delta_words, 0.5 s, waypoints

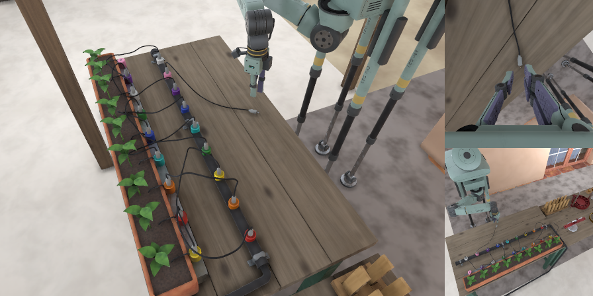R 115 726 851, 4 100 -2, 44 0 90, 21. Base. Camera 841, 0 78 63, 100 0 0

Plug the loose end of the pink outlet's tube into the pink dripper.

R left 11 down 97 away 7 ccw 5 B500500500
